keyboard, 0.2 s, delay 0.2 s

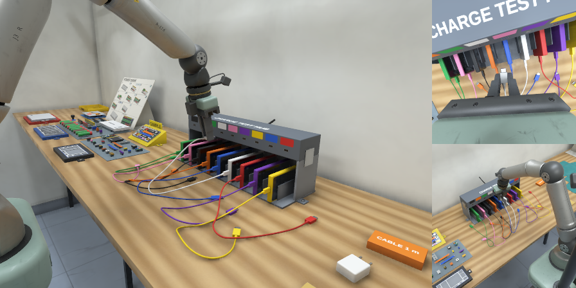R -22 201 792, 18 98 13, 52 2 -86, 15. Base. Camera 344, 0 28 96, 100 -1 0

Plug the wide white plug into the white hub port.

> d8 f1 w21 q2 x15
